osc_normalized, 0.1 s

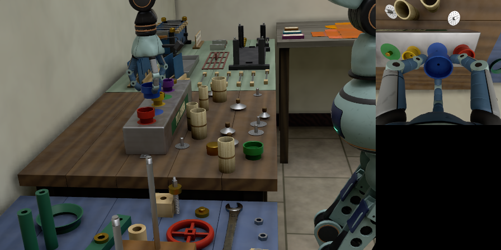R 602 112 967, 0 1 -100, 50 87 0, 53, tips 0 -34 146, 29 18 146, -31 17 146. Base. Camera 252 1434 1352, 17 -92 -35, -98 -16 -6

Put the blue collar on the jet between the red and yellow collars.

[0.002, 0.000, -0.022, 0.000, 0.000, 0.000, 0.46, 0.000, 0.000, 0.000, 0.000, 0.000, 0.000, 0.000, 0.000, 0.000, 0.000, 0.000, 0.000]
